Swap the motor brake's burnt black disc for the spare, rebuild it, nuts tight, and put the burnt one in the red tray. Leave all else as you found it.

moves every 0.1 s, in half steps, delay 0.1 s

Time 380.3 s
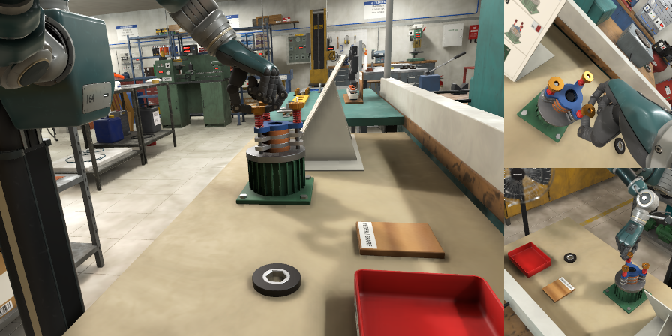C516 R502521420499600501596501473010t518529607i518563608m507545563r490543556l478542550e455444355

R497498501496616499500
R497498501498616499500e553482595
R497498501497616501500t502516492i503484492e541482589
R497498501497612501500t502514494i502486493
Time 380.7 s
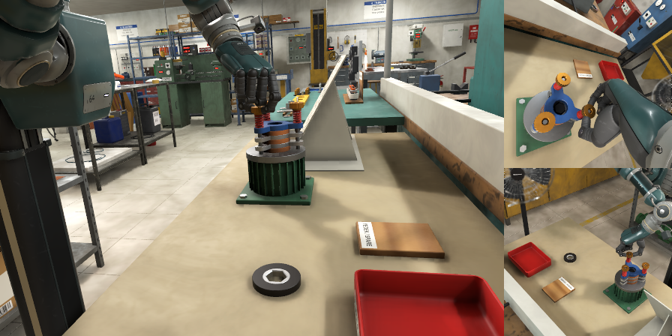C516 R502522421501600501545501411010t516529607i518563608m507545563r490543556l478542550e466440375

R497498501497576501500t501506497i500494497
R498498499499526502500t502499500i498500500
R496498499500466500500t502498500i500501500
R499500497500418500500t502498500i500501500e474492459
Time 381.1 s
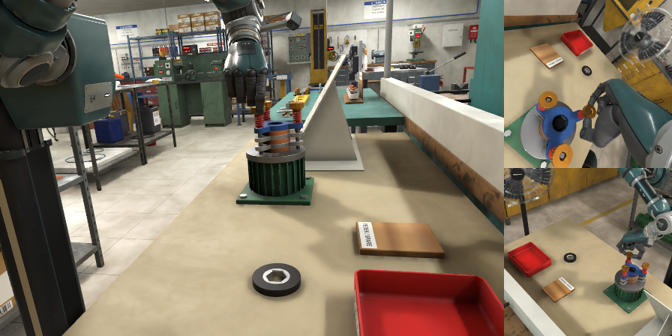C516 R502521421500600500507500400012t515528607i518565608m507545563r490543556l478542550e468440378

R499500497500392500500t501498499i500501499
R501500498499386502500t499496499i499504499m500500501e456504421
R500498500499386502500t499494499i499506500m500499505r500499502l500499503
R500498500500384500500m500500506r500498506l501497504e439528398
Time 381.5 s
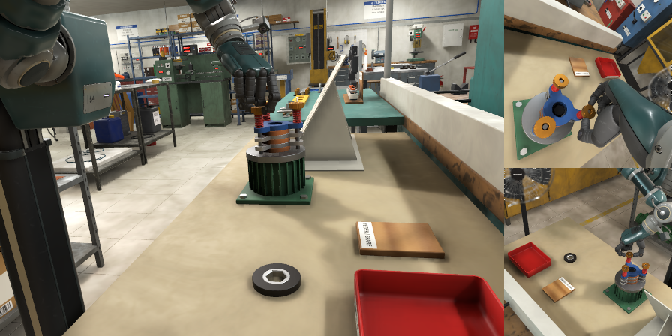C516 R502522420500600500565500424016t517524607i518567607m507545563r490543556l478542550e462440368

R499500502502384501500t500499500m500500506r500498504l501498506
R499500502500384500500t501502500m500500506r500498506l500499503e428552398
R501500503501392498500r500499505l500500502
R501498504501402496500m500499503l500500502
